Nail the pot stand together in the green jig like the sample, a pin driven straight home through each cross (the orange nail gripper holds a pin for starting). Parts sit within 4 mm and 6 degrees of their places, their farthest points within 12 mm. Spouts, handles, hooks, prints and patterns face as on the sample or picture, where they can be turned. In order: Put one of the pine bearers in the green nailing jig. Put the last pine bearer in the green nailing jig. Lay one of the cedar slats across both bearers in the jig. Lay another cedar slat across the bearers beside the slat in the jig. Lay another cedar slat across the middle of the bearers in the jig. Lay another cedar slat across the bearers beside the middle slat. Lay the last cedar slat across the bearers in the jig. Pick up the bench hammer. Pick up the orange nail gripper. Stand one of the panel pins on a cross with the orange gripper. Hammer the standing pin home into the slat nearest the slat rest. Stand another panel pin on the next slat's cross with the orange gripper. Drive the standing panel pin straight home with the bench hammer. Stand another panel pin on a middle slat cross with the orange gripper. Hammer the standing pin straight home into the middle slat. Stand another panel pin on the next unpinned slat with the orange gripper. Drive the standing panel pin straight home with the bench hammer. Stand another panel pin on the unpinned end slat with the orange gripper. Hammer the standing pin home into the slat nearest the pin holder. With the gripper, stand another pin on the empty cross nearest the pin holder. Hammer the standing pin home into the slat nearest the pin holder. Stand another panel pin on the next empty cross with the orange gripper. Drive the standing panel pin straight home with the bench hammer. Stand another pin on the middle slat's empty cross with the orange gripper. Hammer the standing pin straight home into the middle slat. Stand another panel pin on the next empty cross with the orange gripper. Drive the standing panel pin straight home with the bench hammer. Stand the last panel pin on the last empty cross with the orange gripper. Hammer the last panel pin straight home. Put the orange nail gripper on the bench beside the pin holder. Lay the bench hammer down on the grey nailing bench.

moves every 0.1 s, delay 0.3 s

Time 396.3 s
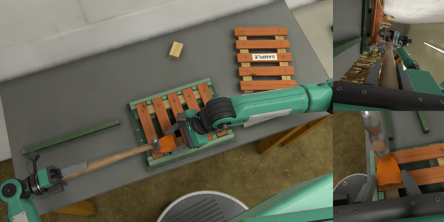C570 R504749313438575479467499594055e630713340 L444732294594494533494400498032e436737193

R499499499501500499500 L503449499506500483500e509506506
L506454500504500489500e504503503
L495500495500501498500
R501500499 L491519496498500503500
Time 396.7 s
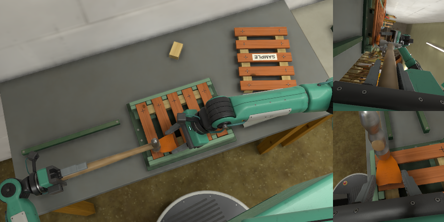C570 R504749313438576479467500594055e630713340 L443734293594496533497400498032e434737192

hold
R500499499500500499500
hold
L502497499
